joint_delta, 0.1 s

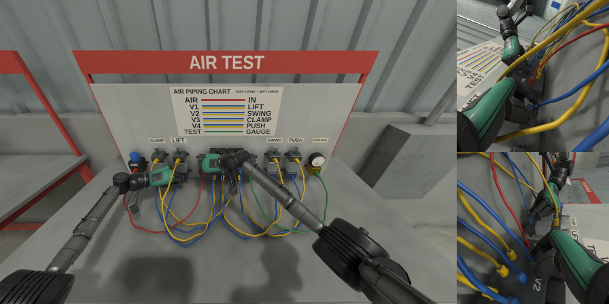R joints 53 7 -48 69 45 -45 -67, 645 68 958, 72 -1 -70, 0 100 -1, 2, tips 20 34 124, 16 56 125, 7 45 63, -10 43 56, -22 42 51. L joints 35 27 -12 59 100 -63 -115, 623 221 904, 60 -35 -72, -5 88 -47, 0, tips 9 -35 124, 19 -56 126, 7 -45 63, -10 -43 56, -22 -42 51. Torso joints 318. Base. Head 0 30. Camera 110 0 1396, 84 0 -54, 0 -100 0

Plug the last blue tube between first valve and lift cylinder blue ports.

R510491503467511514480498t499529487i506471484m500500500r500500500l500500500 L530491493458497491489499t509477492i501522490m500500500r500500500l501501501 B500500500 E501500
